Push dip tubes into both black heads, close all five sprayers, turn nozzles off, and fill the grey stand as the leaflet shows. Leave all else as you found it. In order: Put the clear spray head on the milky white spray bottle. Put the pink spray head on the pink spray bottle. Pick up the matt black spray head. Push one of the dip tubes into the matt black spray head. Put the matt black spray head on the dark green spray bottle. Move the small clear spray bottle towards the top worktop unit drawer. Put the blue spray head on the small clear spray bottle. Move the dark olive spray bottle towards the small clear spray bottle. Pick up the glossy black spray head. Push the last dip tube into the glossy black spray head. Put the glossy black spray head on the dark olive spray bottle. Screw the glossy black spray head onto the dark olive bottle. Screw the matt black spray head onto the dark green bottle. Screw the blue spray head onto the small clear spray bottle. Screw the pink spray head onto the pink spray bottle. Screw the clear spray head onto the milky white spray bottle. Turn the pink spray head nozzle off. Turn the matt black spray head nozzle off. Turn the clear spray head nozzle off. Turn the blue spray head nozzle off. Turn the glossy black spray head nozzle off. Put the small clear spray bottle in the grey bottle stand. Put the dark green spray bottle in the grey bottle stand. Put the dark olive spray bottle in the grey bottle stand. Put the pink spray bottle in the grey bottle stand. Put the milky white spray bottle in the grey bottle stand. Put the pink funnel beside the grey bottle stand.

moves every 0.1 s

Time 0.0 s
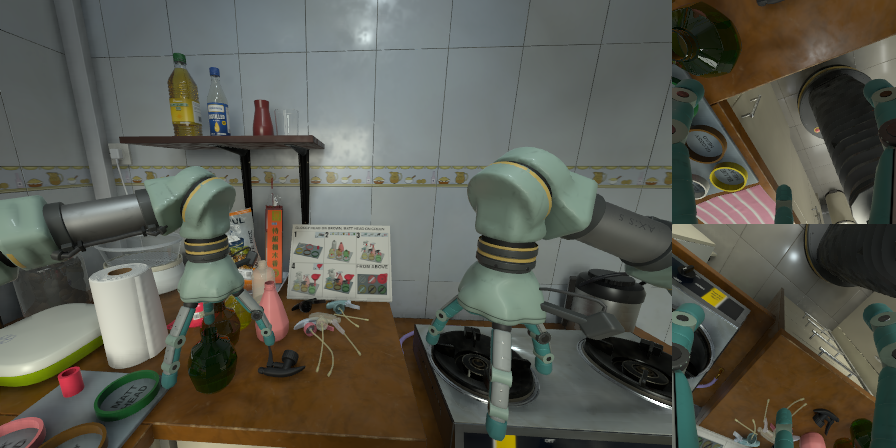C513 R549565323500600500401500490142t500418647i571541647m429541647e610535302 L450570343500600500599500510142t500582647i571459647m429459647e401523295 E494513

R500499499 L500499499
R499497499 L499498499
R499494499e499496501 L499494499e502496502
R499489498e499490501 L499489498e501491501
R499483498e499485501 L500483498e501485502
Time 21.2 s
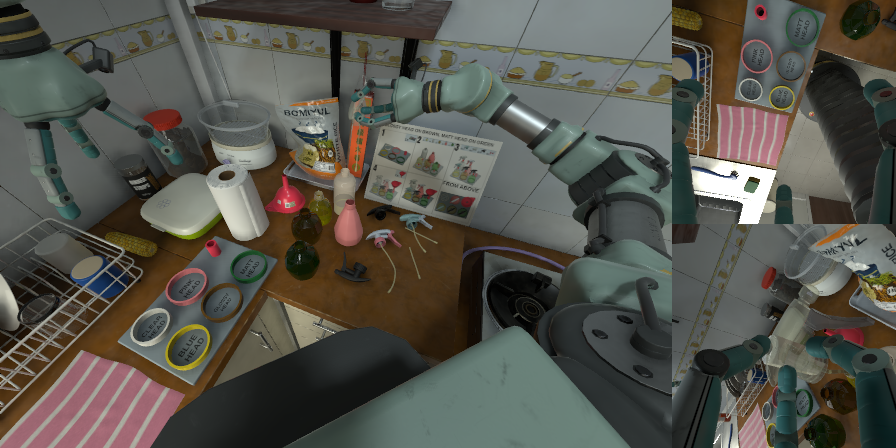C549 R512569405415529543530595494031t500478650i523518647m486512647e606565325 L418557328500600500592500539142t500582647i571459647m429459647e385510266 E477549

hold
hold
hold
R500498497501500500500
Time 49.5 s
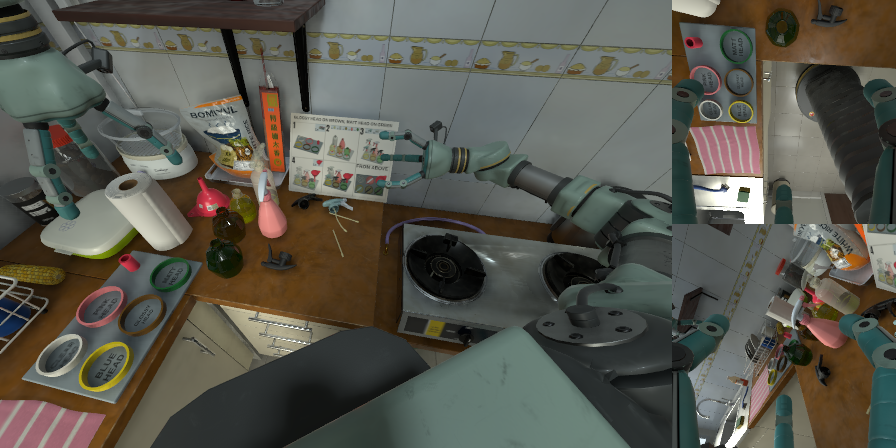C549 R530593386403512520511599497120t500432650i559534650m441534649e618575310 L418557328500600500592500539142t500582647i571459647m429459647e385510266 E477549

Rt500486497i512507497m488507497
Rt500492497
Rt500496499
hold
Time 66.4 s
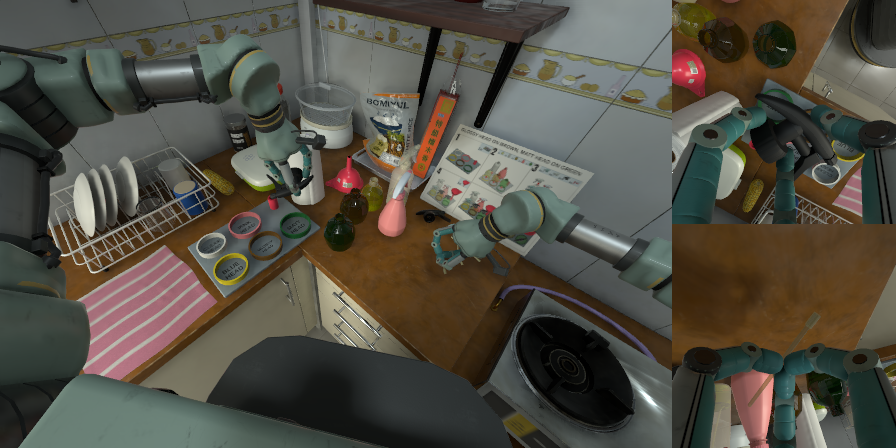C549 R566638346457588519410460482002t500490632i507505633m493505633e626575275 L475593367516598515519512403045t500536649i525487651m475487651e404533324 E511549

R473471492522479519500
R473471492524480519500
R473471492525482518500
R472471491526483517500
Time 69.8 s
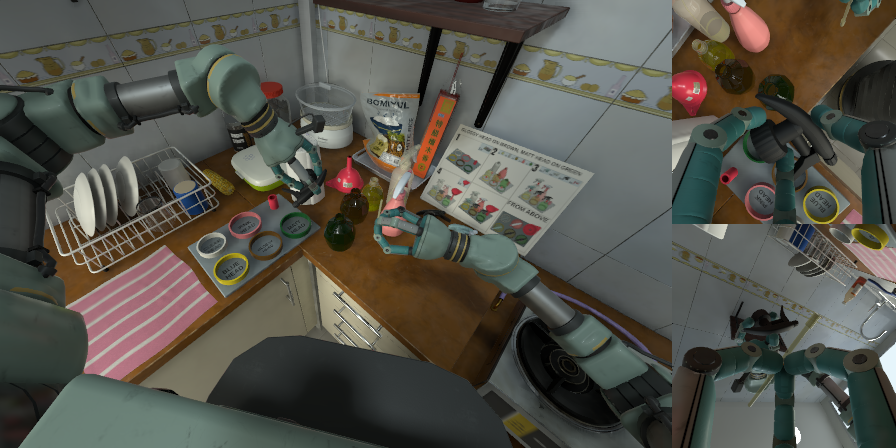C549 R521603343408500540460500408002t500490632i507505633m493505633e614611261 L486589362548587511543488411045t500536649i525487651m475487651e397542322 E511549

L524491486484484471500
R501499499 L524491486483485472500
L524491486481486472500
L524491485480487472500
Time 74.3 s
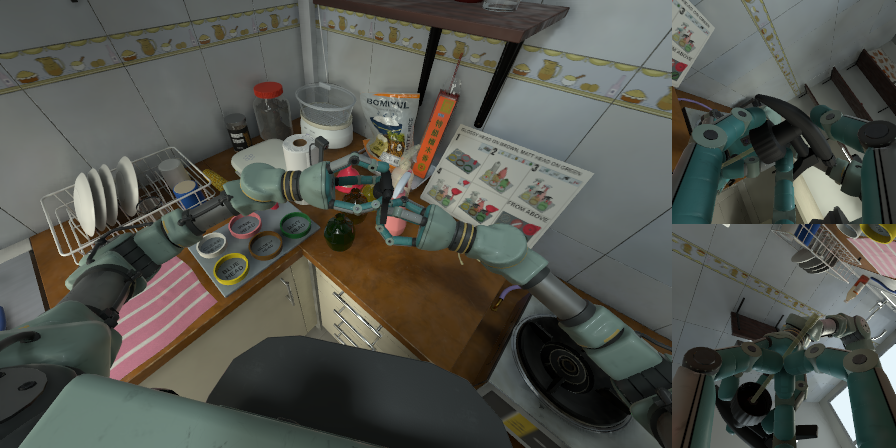C549 R521596343408500540460503408002t500490632i507505633m493505633e616606263 L520577344599488490488401501046t500535649i524486651m475486651e403598312 E511549

Rt500503498i497497497m503497497
Rt500500499i501499498m499500498
Rt500495500i506502499m495502499
Rt500494501i507503500m494503500
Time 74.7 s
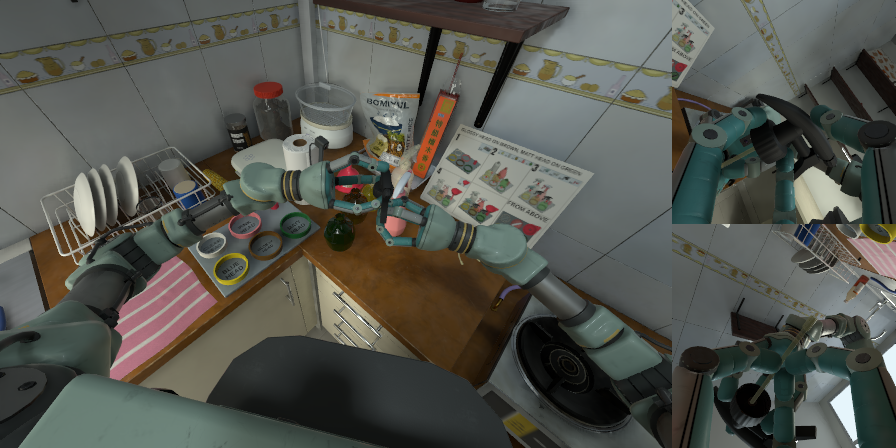C549 R521597343408500540460502408008t500487632i509506631m490506632e616606263 L520577344599488490488401501045t500536649i525487651m475487651e403598312 E511549

Rt500494501i507503501m494503501
Rt500498500i503502501m497502501
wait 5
R499498498
hold
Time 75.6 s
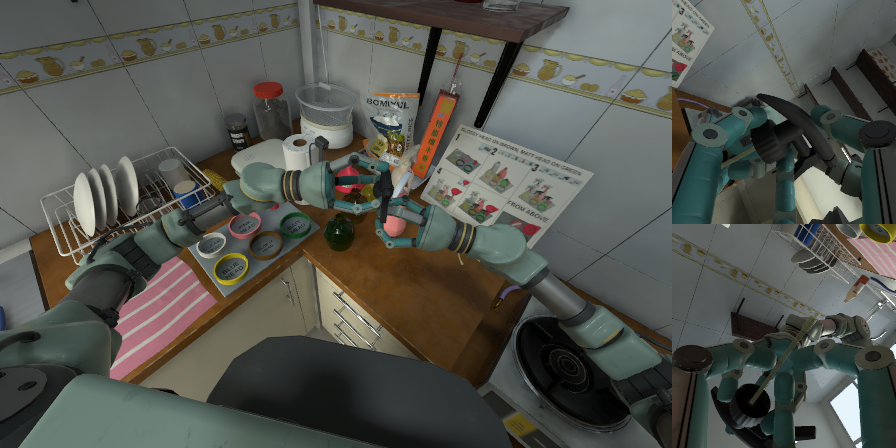C549 R521596343408500540460502408016t500484632i514508632m486508633e616606263 L520577344599488490488401501045t500536649i525488651m475487651e403598312 E511549

hold
hold
R513498493
R527498488
R541497484
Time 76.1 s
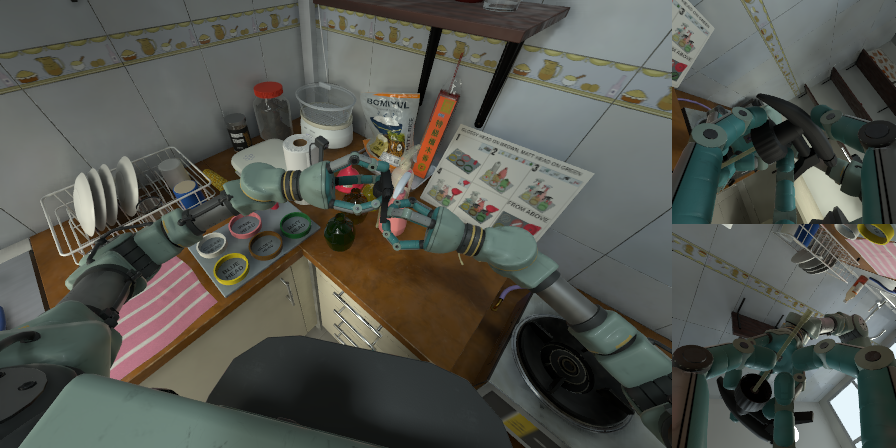C549 R526596341408500540460502408016t500484632i514508632m486508633e618606260 L520577344599488490488401501045t500536649i525488651m475487651e404598312 E511549

R548496483 L499500500
R555494484500499500500 L491509513
R561493485 L482520529500498500500e502505498
R564492487 L474529540499491500500
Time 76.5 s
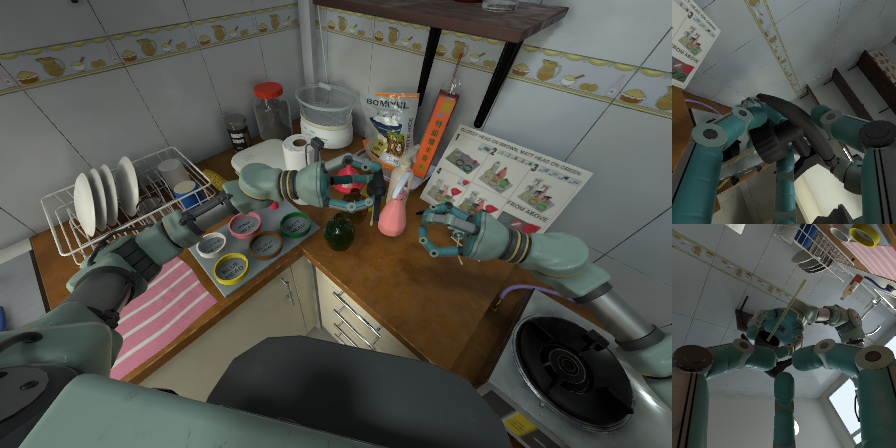C549 R545595336408501539461502408016t500484632i514508632m486508633e625603250 L516581350599488491488401500045t500536649i525488651m475487651e403599312 E511549

R565492487 L471532544499483500500
R565492486 L470533543499475500500
R562492486 L470532542499470499500
R544493489 L470532541499467499500
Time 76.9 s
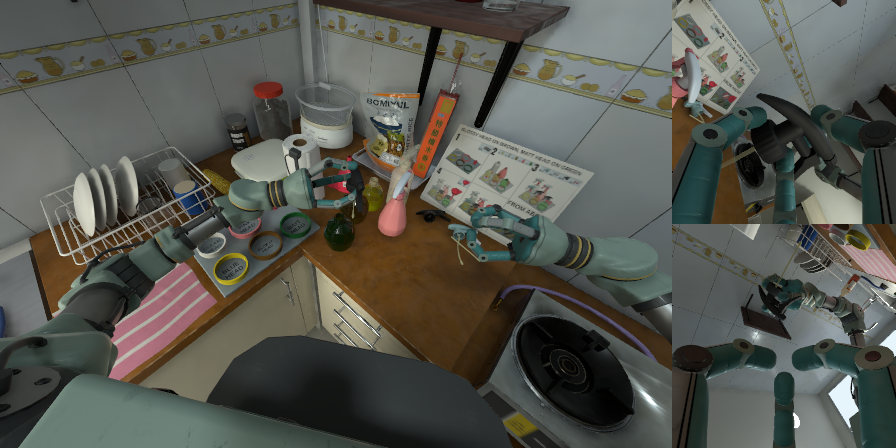C549 R567593332408501539461502408016t500484632i514508632m486508633e632596240 L507593366597488519488401499045t500536649i525488651m475487651e400604305 E511549

L472531540499468500500
L480522529499476500500
R501499500 L488512516
L495503505
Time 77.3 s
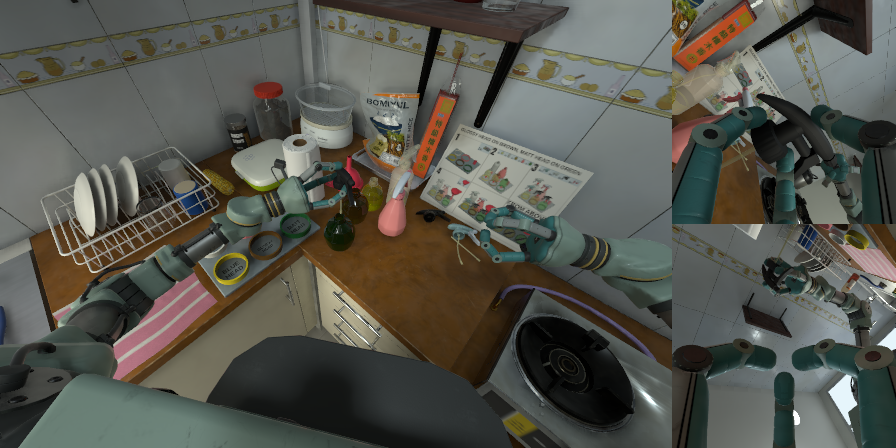C549 R571592332408500539461502408016t500484632i514508632m486508633e633595238 L500600376590488543488401497045t500536649i525488651m475487651e400610299 E511549

hold
hold
hold
hold
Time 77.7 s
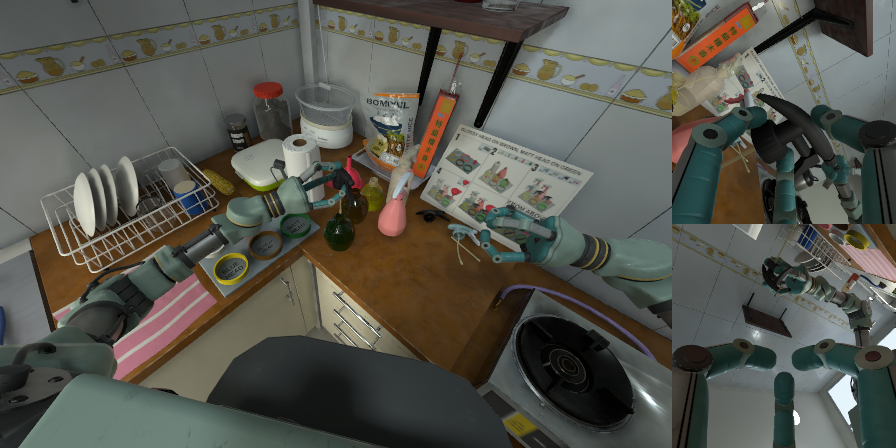C549 R571592332408500539461502408016t500484632i514508632m486508633e633595238 L500600376589488543488401496045t500536649i525488651m475487651e399610298 E511549

L500505499
L501511499499500501500
L501515499
L500515499
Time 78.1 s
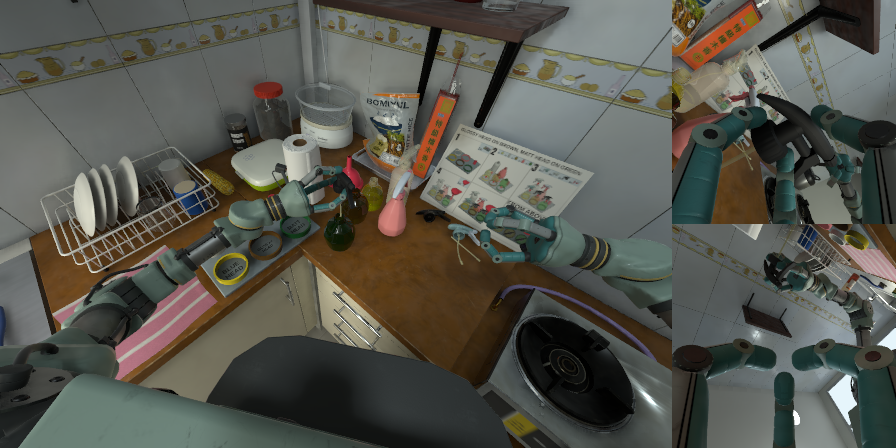C549 R571592332408500539461502408016t500484632i514508632m486508633e633595238 L500604376589489543489401497045t500536649i525488651m475487651e400612298 E511549

L500516499500500501500
L501518499500500502500
L502523499500500504500
L503527500499500506500
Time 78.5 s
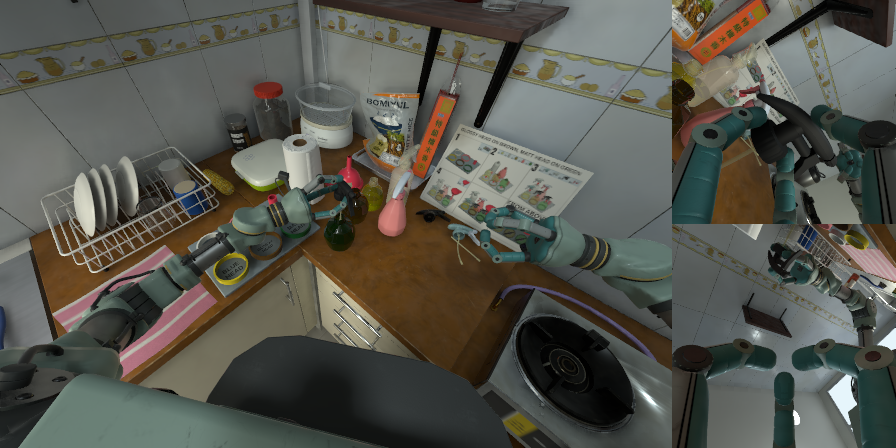C549 R571592332408500539461502408016t500484632i514508632m486508633e633595238 L501610376590491543491400497045t500536649i525488651m475487651e402614296 E511549

L503530500498500509500
L504530500498500511500
L503530500498500514500
L502528499498500515500
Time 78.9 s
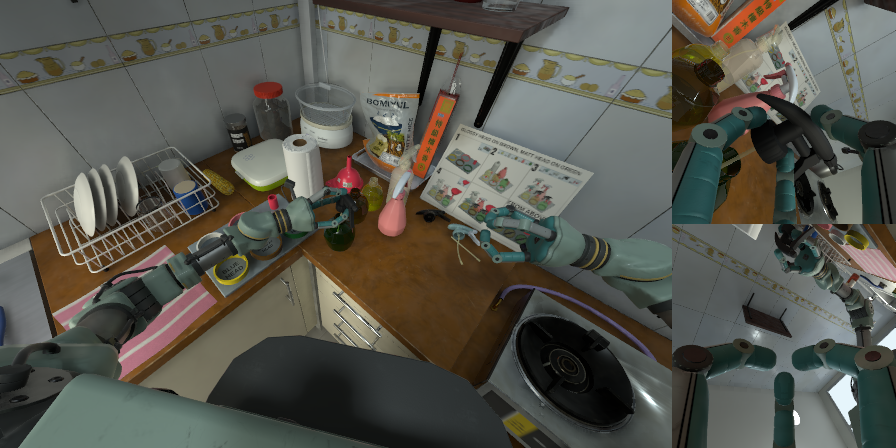C549 R571592332408500539461502408016t500484632i514508632m486508633e633595238 L503621376590503543503400500045t500536649i525488651m475487651e402613298 E511549

L500519499498500511500
hold
hold
L499499499500500501500
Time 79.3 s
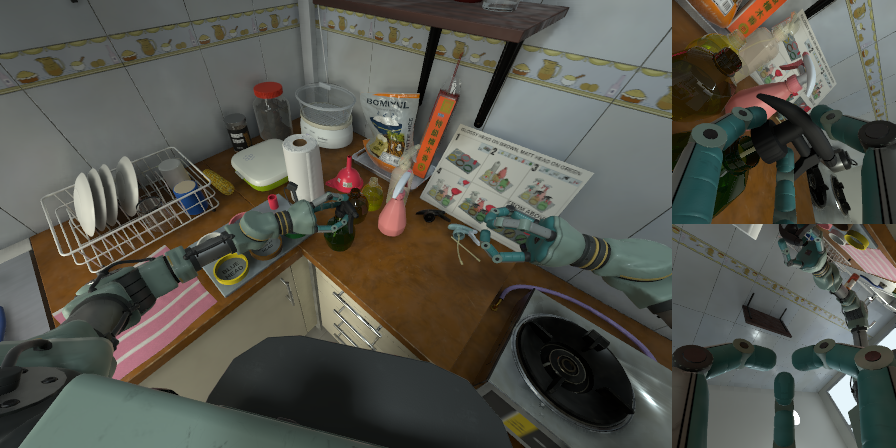C549 R571592332408500539461502408016t500484632i514508632m486508633e633595238 L503626376589512543513401501045t500536649i525488651m475487651e400608301 E511549

hold
hold
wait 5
L501503499
L502507499
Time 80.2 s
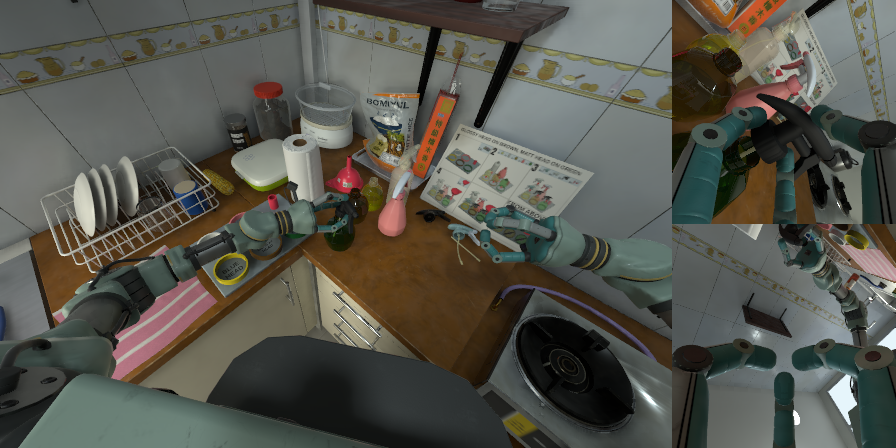C549 R571592332408500539461502408016t500484632i514508632m486508633e633595238 L503626377589512543513401501045t500536649i525488651m475487651e400608302 E511549

L503508499500500499500
L501506499
L498503499
L495501499
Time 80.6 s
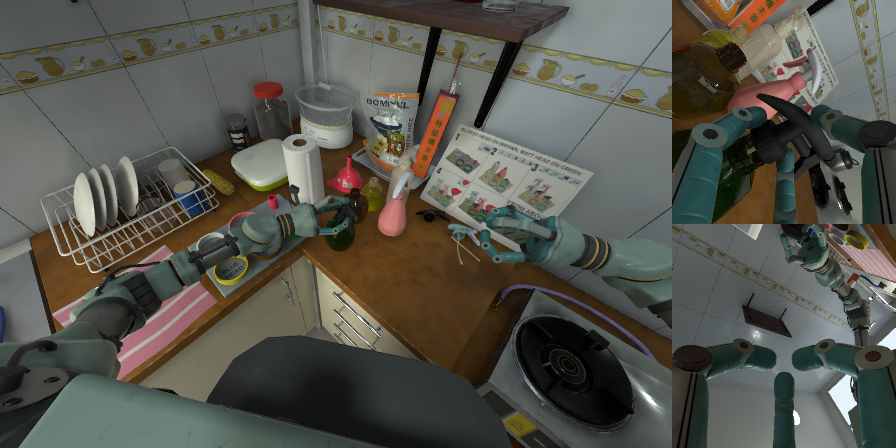C549 R571592332408500539461502408016t500484632i514508632m486508633e633595238 L503629377589512543512401501045t500536649i525488651m475487651e402611300 E511549

L494500498
L493499498
L494499498
L495499498
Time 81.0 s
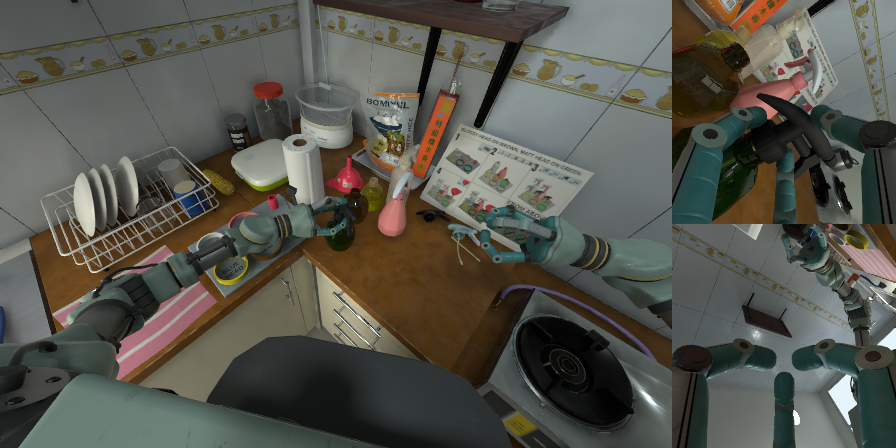C549 R571592332408500539461502408016t500484632i514508632m486508633e633595238 L502629376589512543512401501045t500536649i525488651m475487651e401611299 E511549

L496499498
hold
L498499499
L499500499
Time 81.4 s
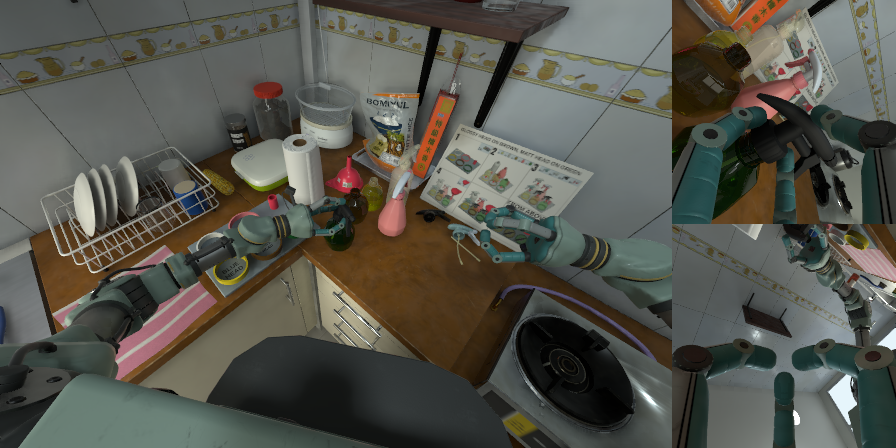C549 R571592332408500539461502408016t500484632i514508632m486508633e633595238 L501630376589512543512401501045t500536649i525488651m475487651e401611299 E511549

L499501499500500498500
L498501499501500496500
L497501499501500492500
L497501498502500489500t500498500
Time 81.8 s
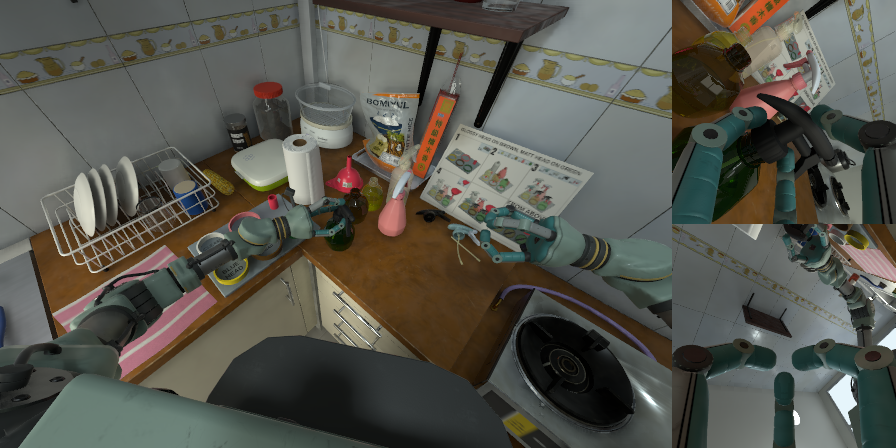C549 R571592332408500539461502408016t500484632i514508632m486508633e633595238 L501630376590508543508400500045t500536649i524488651m474487651e403615297 E511549

L497502498502500488500t500497500
L497502498502500488500t500496500
L497503499502500489500t500496500
L497503499502499490500
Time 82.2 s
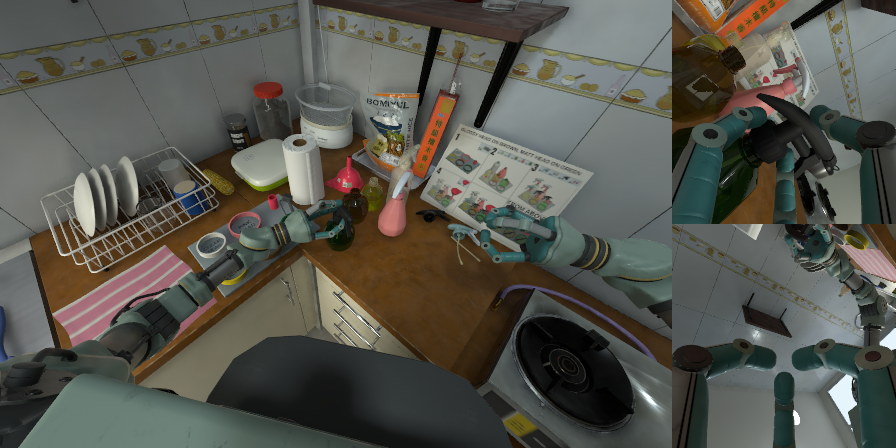C549 R571592332408500539461502408016t500484632i514508632m486508633e633595238 L500631376590495543495400498044t500535649i524488651m475487651e410623291 E511549

hold
L498500499501499496500
hold
L499499499
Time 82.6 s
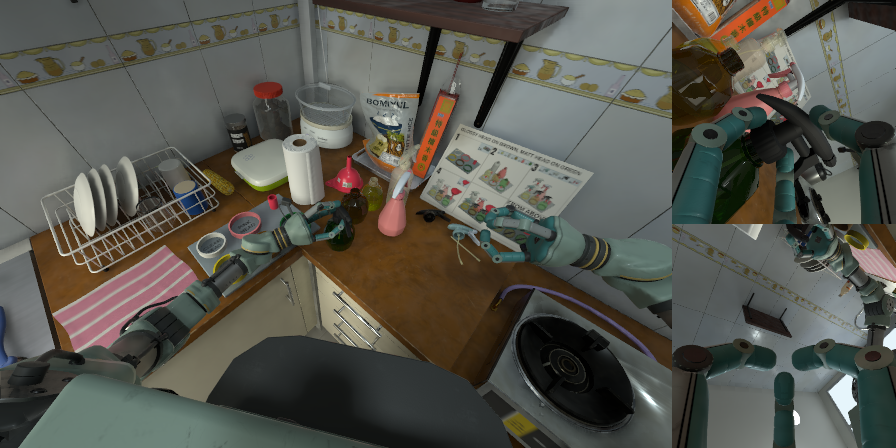C549 R571592332408500539461502408016t500484632i514508632m486508633e633595238 L500631376589489544489401497044t500535650i524488651m475487651e414626289 E511549

hold
hold
L500500499
L501501499500501500500
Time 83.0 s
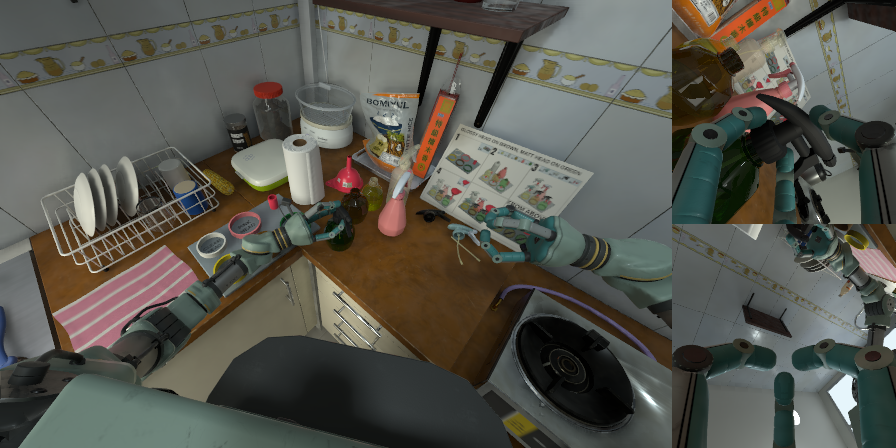C549 R571592332408500539461502408016t500484632i514508632m486508633e633595238 L500632376589488544489401497044t500535650i524488651m475487651e414626289 E511549

L501502499
L500503499
hold
L500501499
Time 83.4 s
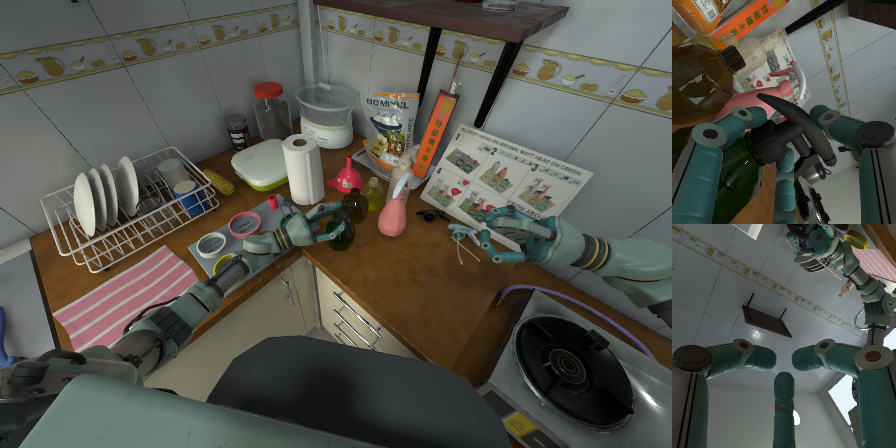C549 R571592332408500539461502408016t500484632i514508632m486508633e633595238 L500633376590488543488401497045t500535650i525488651m475487651e415626289 E511549

hold
hold
Lt500498499i497501499m503501499
L499501499t500499500i500499500m500499500
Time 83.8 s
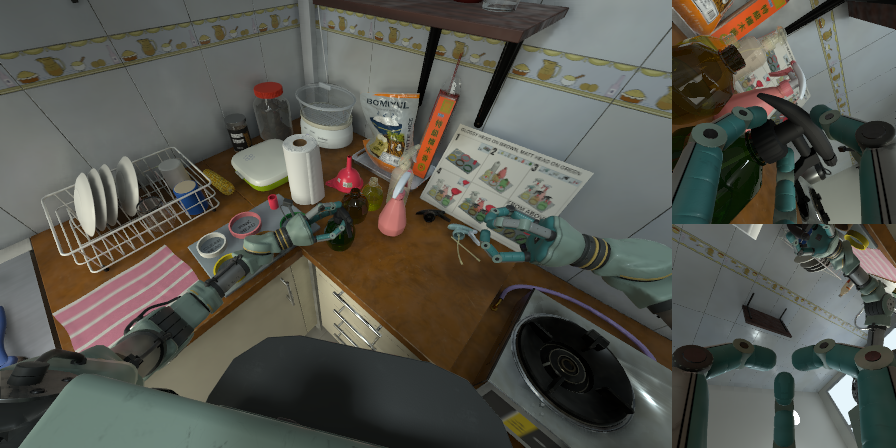C549 R571592332408500539461502408016t500484632i514508632m486508633e633595238 L500633376590488543488401497045t500535650i525488651m475487651e415626290 E511549

Lt500501500i501499500m499499500
Lt500503500i502498500m498498500
Lt500504499i503497499m497497499
Lt500505498i507495498m493495498
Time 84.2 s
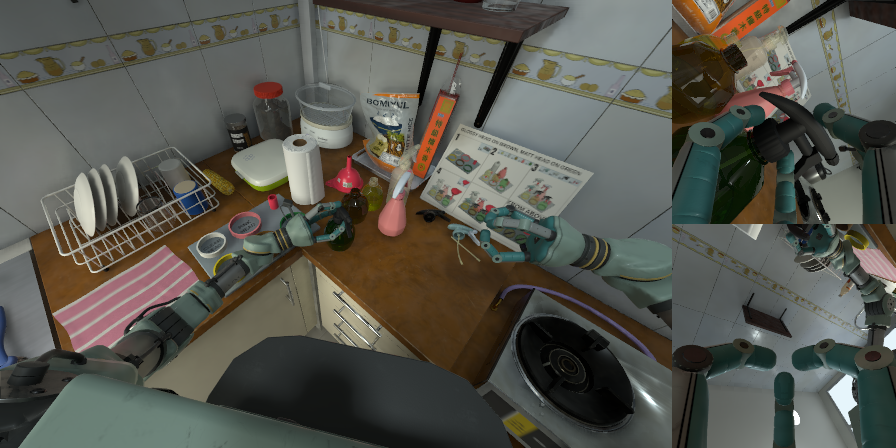C549 R571592332408500539461502408016t500484632i514508632m486508633e633595238 L500633376590488543488401497051t500539650i527487651m473486651e415626289 E511549

Lt500509497i511492497m490493497
Lt500510498i512491497m488492497
Lt500504499i508494498m493495498
Lt500498500i503497499
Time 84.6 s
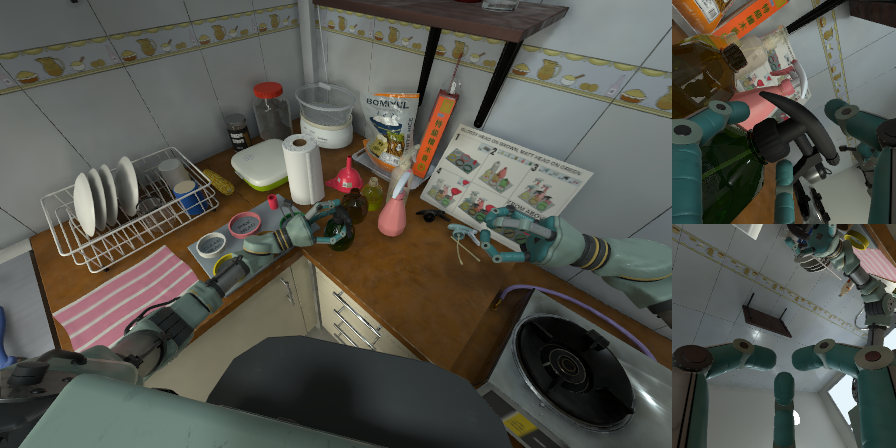C549 R571592332408500539461502408016t500484632i514508632m486508633e633595238 L500633376590488543489401497075t500549647i538478647m461478647e415626289 E511549

Lt500496499i500500499m500500499
L499499500t500497500
hold
L499499500t500499500
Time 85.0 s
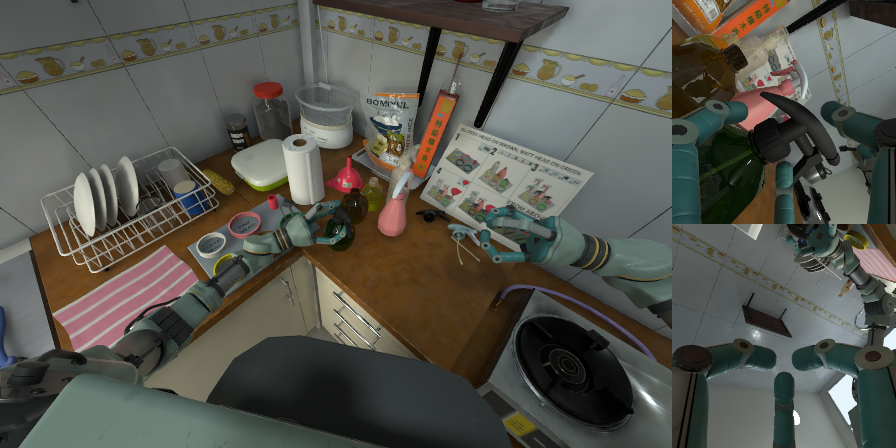C549 R571592332408500539461502408016t500484632i514508632m486508633e633595238 L500633376590489543489401497072t500545647i538478646m462478647e415626290 E511549

L499499500
hold
L499500500
L498500500
hold
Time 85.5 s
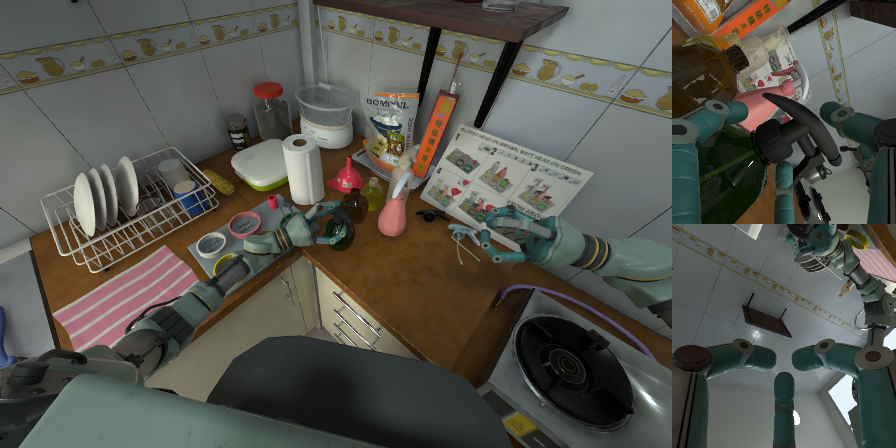C549 R571592332408500539461502408016t500484632i514508632m486508633e633595238 L500634377590488543489401497072t500544647i538478646m462478646e416626290 E511549

hold
L499499500
hold
hold
L499499499
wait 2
L489500494
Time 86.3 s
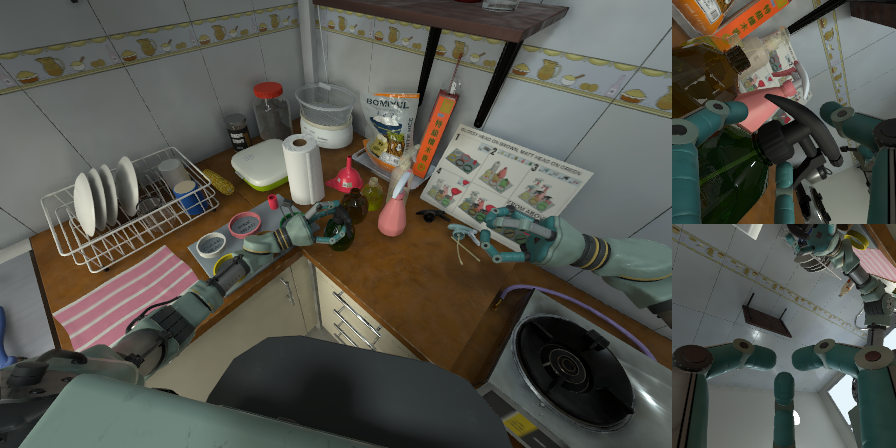C549 R571592332408500539461502408016t500484632i514508632m486508633e633595238 L500634377590488543489401497072t500544647i538478646m462478646e416626290 E511549

L479501489
L470500486
L468496485
L465484488
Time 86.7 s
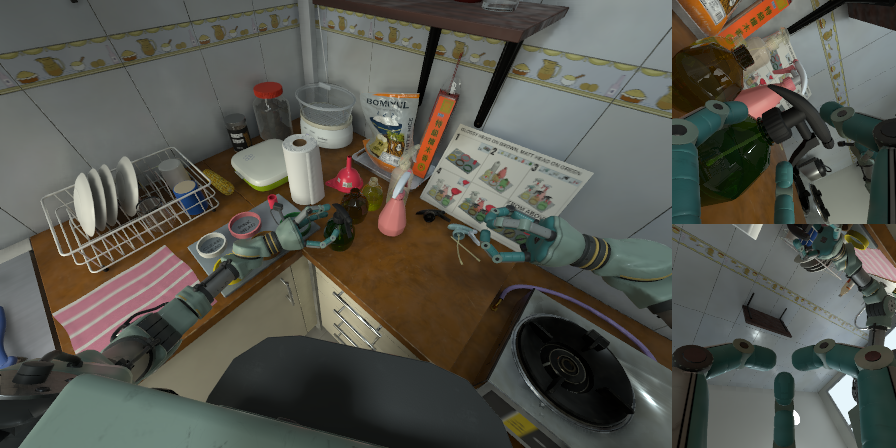C549 R571592332408500539461502408016t500484632i514508632m486508633e633595238 L492634373590489543489401497072t500544647i538478646m462478646e409626286 E511549

L464470491
L464457495
L466449497
L467445498e461468502
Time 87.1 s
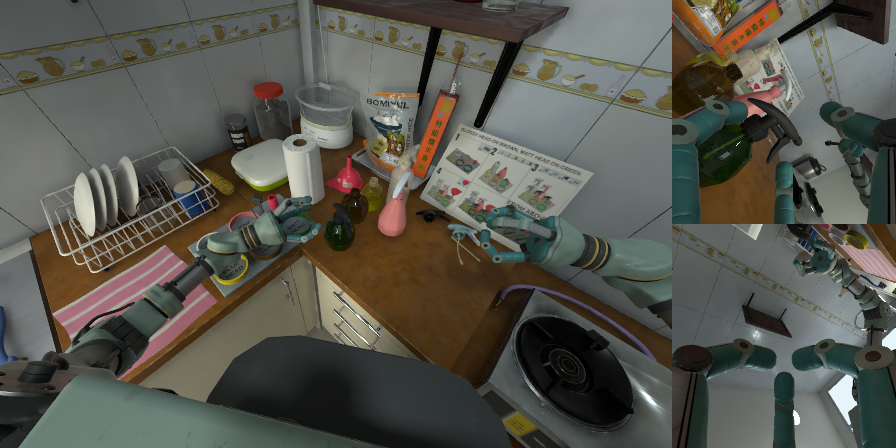C549 R571592332408500539461502408016t500484632i514508632m486508633e633595238 L482625372590489543489401497072t500544647i538478646m462478646e397619283 E511549

L467443499
L468443500
L468443500
L468443499
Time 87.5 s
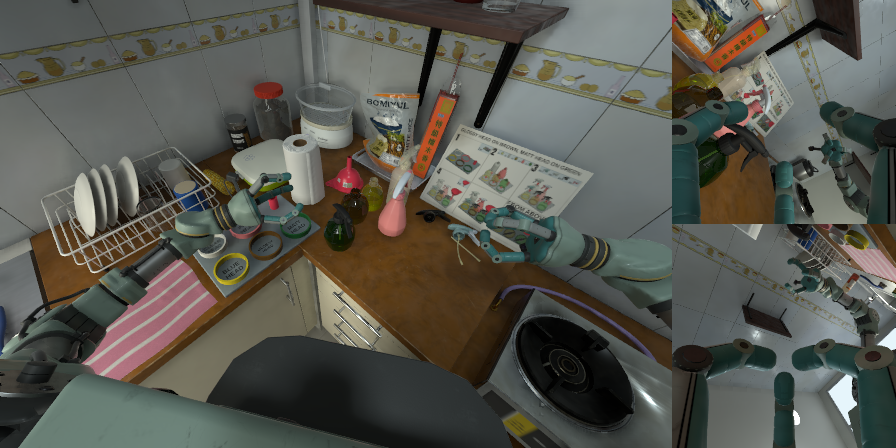C549 R571592332408500539461502408016t500484632i514508632m486508633e633595238 L470604372590489543489401497072t500544647i538478646m462478646e385608283 E511549

L468443499
L468443499
L470446499
L479461499
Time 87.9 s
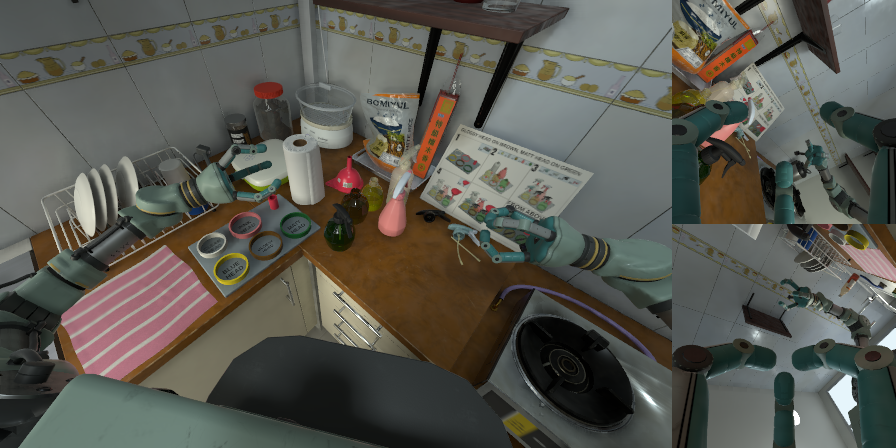C549 R571592332408500539461502408016t500484632i514508632m486508633e633595238 L459586372590489543489401497072t500544647i538478646m462478646e375595283 E511549

hold
L497492499
L499497499
hold
